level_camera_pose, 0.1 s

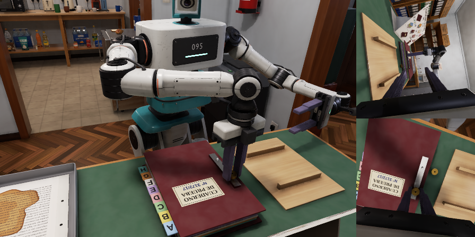R 158 461 541, 0 100 0, 87 0 49, 25. L 400 402 738, -85 5 -53, -5 -100 -2, 64. Base. Camera 536, 1 48 88, 100 -2 0
R539615385500600500587500549025 L600600434415505447495400498064 B500500500

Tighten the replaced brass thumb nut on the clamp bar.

R539615385500600500597500523016
